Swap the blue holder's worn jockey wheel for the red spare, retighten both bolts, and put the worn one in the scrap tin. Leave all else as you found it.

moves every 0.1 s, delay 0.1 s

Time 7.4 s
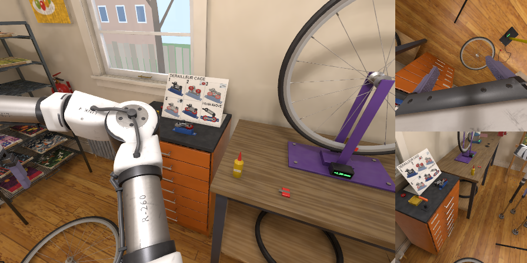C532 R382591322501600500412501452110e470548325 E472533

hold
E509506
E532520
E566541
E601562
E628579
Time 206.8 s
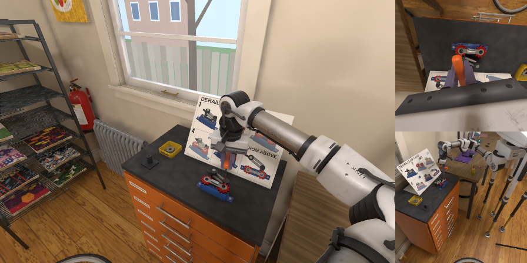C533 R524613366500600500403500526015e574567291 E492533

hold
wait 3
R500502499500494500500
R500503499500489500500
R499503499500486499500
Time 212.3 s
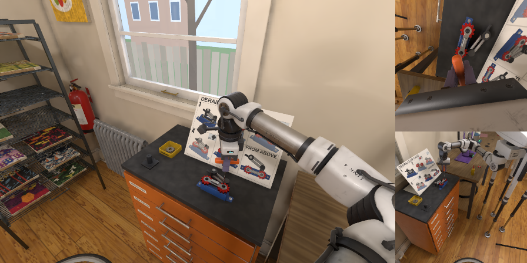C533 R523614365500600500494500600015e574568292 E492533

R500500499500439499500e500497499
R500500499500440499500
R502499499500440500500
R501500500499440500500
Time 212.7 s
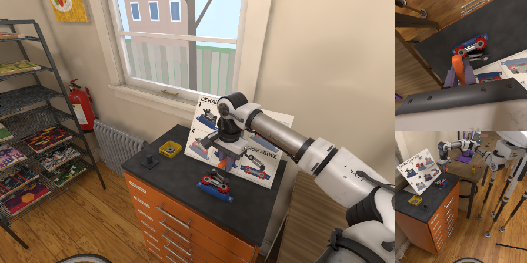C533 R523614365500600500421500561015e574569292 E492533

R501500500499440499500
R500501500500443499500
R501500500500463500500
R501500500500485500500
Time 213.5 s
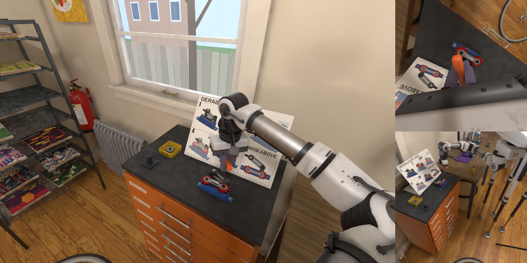C533 R524614365500600500402500479015e575574293 E492533

R500511500
R500508500
R500505500
R500502500
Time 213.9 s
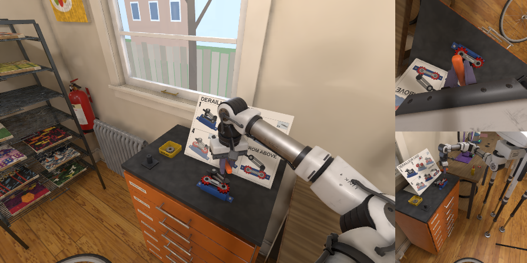C533 R524617365501600500402500479015e575576293 E492533

hold
hold
R499502500500524500500
R499501500500548500500
R499501500500560501500
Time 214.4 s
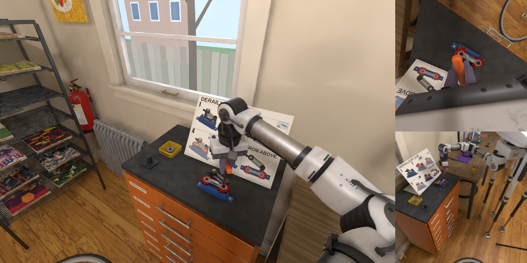C533 R524617365501600500400501490015e575575293 E492533

R499501500500562501500
R499501501500562501500
R499501501500561500500
R499501501500561500500
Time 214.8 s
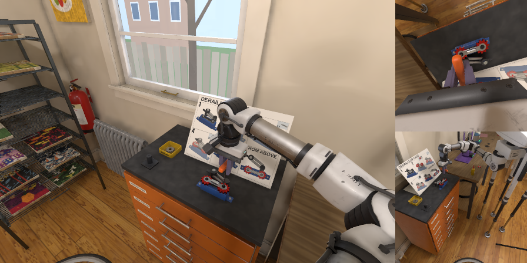C533 R523618365500600500436500577015e575570292 E492533

R499501501500561500500
R500501501500562501500
R500501501500562501500
R501501501500561501500
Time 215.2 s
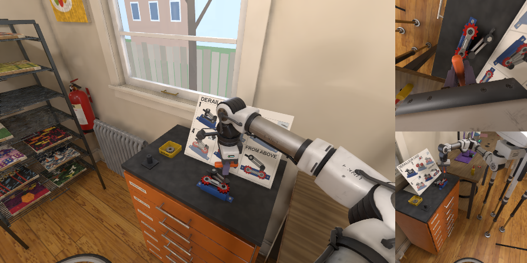C533 R523618365500600500506500600015e574567292 E492533

R500501501500561500500
R500501501500561500500
R500501501500561500500
R501501500500561501500
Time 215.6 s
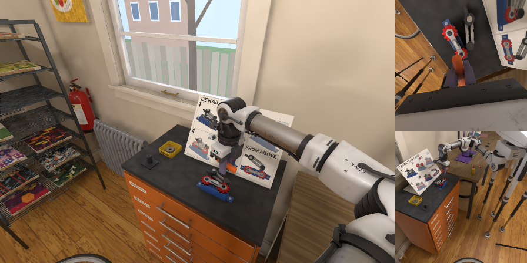C533 R523618366500600500580500560015e573562291 E492533

R501501500500562501500
R501501500500562501500
R501501500500561500500e499495499
R500501499500561500500e500500500
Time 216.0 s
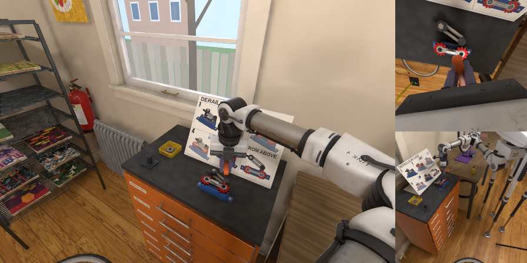C533 R524618366500600500594500467015e572556289 E492533

R501501499500557501500
R501498499500533501500
R500495501499504500500
R499494501499473499500
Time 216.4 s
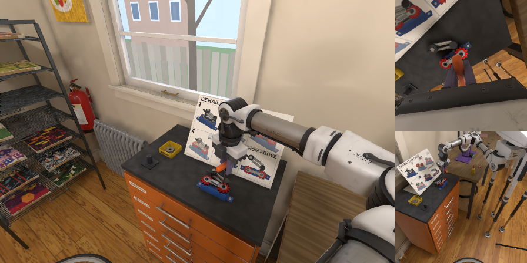C533 R524618365500600501558501419015e572554289 E492533

R499496500500453500500
R499500500500442500500
R500500501500440500500
R499500501500440499500
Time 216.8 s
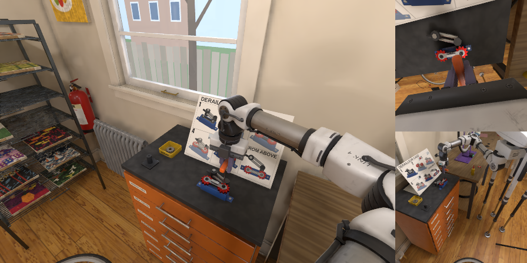C533 R524616366500600500592500461015e573558290 E492533

R499500500500440500500e502510502
R499500499500440500500
R499500499500440500500
R498500499500440499500
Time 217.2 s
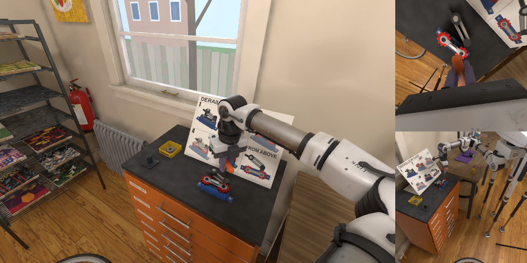C533 R524616366500600500585500553015e574564291 E492533

R498500499500440499500
R499500499500440499500
R500500499500439500500
R501500499499439500500
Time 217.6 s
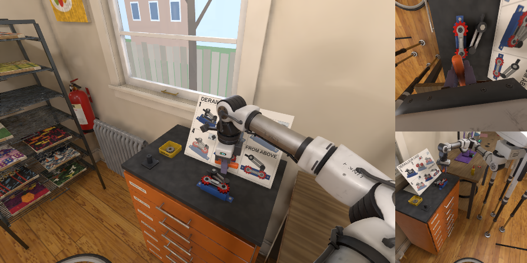C533 R523616365501600500526500597015e574567292 E492533

R501500499499440500500
R501500499500440500500
R501500499500440500500
R501500499500440499500
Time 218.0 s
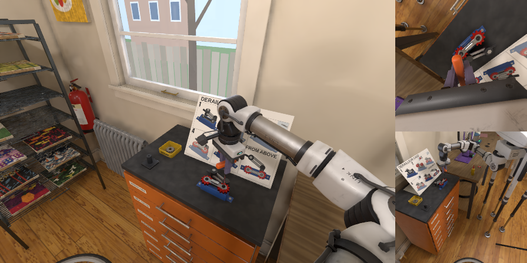C533 R523616365500600500444500583015e575571292 E492533

R500500499500440499500e500500500
R501500500500439500500
R502500500500443500500
R501504500500463500500
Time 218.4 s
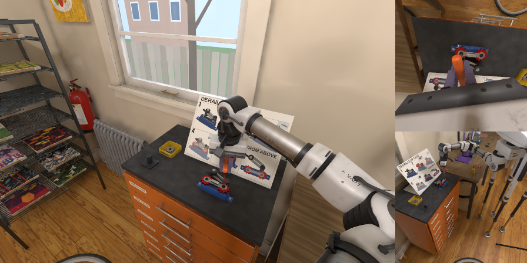C533 R524616365500600500401500512015e575573292 E492533

R500507500
hold
R500502500500500500500
hold
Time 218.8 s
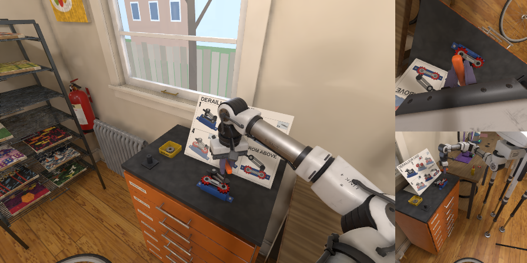C533 R524618365500600500402500480015e575575293 E492533

hold
R499501500500524500500
R499501500500548500500
R498501500500561500500
R499501500500562501500
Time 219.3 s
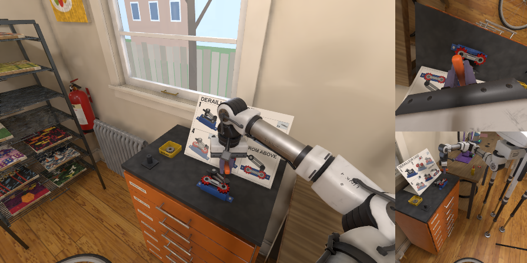C533 R523618365501600500401501511015e575574292 E492533

R499501501500561501500
R499501501500561501500
R499501501500561500500
R500501501500562501500
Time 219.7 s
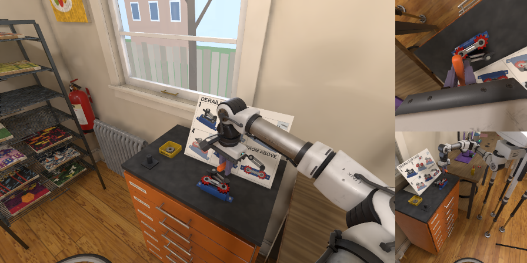C533 R523618365500600500444500583015e575570292 E492533

R500501501500562501500
R500501501500561501500
R500501501500561500500
R500501501500561500500
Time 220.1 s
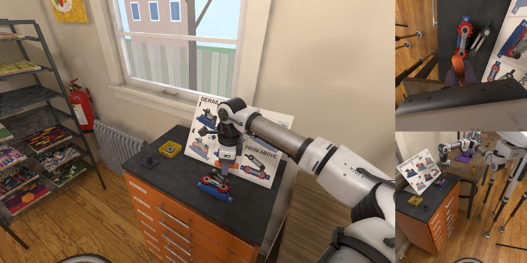C533 R523618365500600500538500593015e574564291 E492533

R500501501500561500500
R500501501500561500500
R501501500500562501500
R502501500500562501500
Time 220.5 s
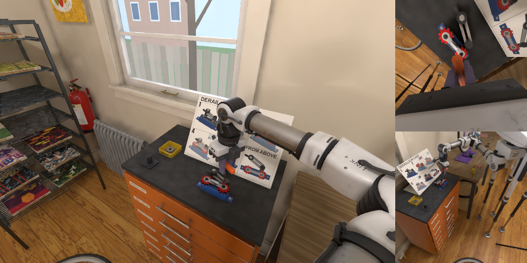C533 R523618366501600500595499531015e572558290 E492533

R502501500500561501500
R501501499500561500500e500499499
R501501499500561500500
R500501500499557500500e500502501
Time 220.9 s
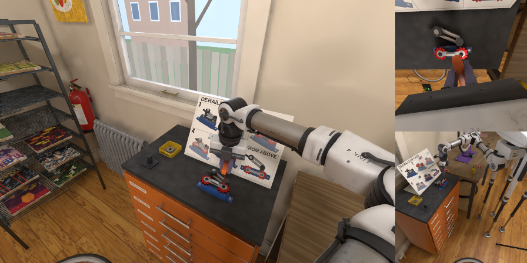C533 R524618366500600500590500457015e572555289 E492533

R501498500499534501500e501505502
R500495500500504500500e503511502
R499494500500473500500e504513502
R499496500500452500500
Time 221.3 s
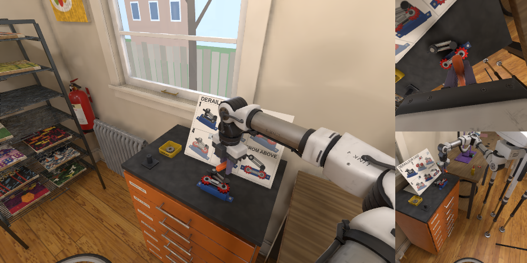C533 R524617365500600500560500420015e573557289 E492533

R500499501500442500500
R500501501500440500500e501506501
R498500500500440499500
R498500500500440499500
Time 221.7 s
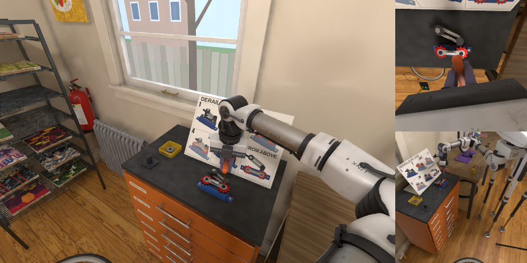C533 R524616366500600500598500482015e573562290 E492533

R499500500500440500500
R499500500500440500500
R500500499500440500500
R499500499500439500500
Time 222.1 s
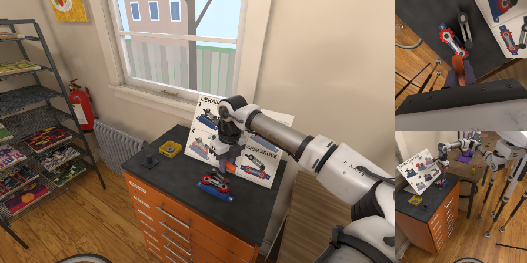C533 R523616366500600500579500562015e574566292 E492533

R500500499500439500500
R499500499500440499500
R499500498500440499500
R499500498500440499500
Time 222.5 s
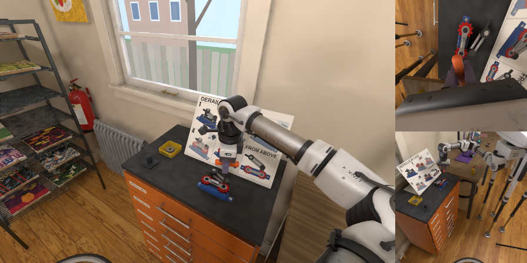C533 R523616365500600500494500600015e574571293 E492533

R501500499500440500500e501503499
R502500500499440500500e500496499
R502500499500440500500
R501500499500439500500
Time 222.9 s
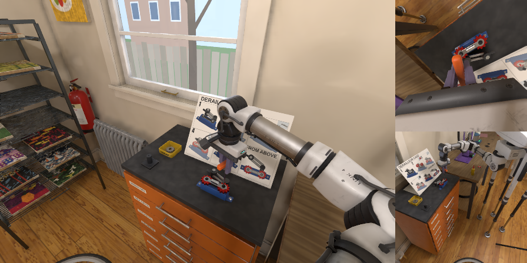C533 R523616365500600500421500561015e575571292 E492533

R500500499500439499500
R501500500500443499500
R501503500500464500500
R501506500500486500500
